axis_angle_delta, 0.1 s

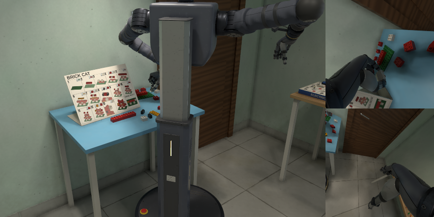R 291 -451 373, 0 0 -100, 94 34 0, 96, tips 15 -12 123, 21 106 124, 4 106 125, -13 107 122, -28 104 102. L 414 308 98, -29 37 -88, -79 -61 0, 15, tips 15 -24 124, 15 -66 125, 6 -44 64, -10 -41 57, -22 -41 52. Base. Camera -1300 -342 722, 87 30 -39, 32 -95 -1

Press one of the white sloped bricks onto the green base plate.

right position: 0.0 0.0 0.0; thumb: 0.0 0.0 0.0
left position: 0.5 -0.1 2.3; rotation: -0.54 -0.35 -0.77 9.1; gripper: 0.0; thumb: 0.1 -1.2 -0.3; index: 0.1 1.1 -0.3; middle: 0.0 -0.1 -0.1; ring: -0.1 -0.1 -0.1; little: 0.0 0.0 0.0
base: 0.0 0.0 0.0
